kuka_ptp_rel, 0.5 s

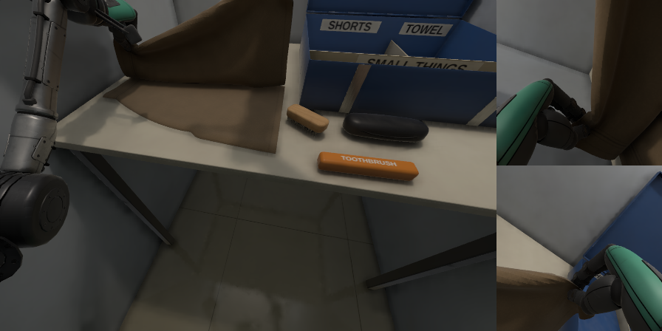R joints 146 9 -102 52 -113 65 -121, 826 -58 229, 40 -6 -91, 90 -16 41, 0, tips 17 37 125, 21 53 126, 8 50 126, -12 47 122, -28 49 109. L joints 91 18 -13 67 14 -63 -24, 860 320 102, 48 38 -79, -86 35 -36, 1, tips 15 -36 125, 22 -52 126, 4 -52 126, -13 -48 122, -28 -49 109. Torso joints 33. Base. Head 0 22. Camera 291 0 262, 65 0 -76, 0 -100 0

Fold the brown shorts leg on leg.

R: PTP_REL {A1 -1.24, A2 -0.40, A3 -0.47, A4 -0.92, A5 -0.54, A6 -1.24, A7 0.26}
R: GRIP(0.0)
L: PTP_REL {A1 -1.17, A2 0.30, A3 0.42, A4 1.10, A5 0.35, A6 -0.07, A7 0.27}
L: GRIP(0.0)
